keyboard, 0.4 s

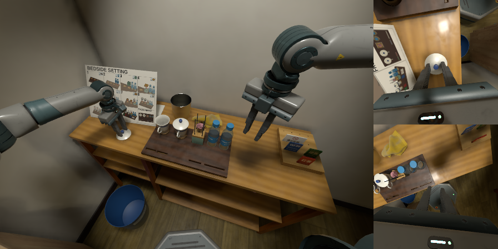R 214 377 303, 0 100 0, 68 0 -73, 30. L -348 619 510, 0 100 0, -30 0 -96, 36. Base. Camera 654, 0 74 67, 100 0 0

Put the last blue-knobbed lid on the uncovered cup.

L> r6 x23
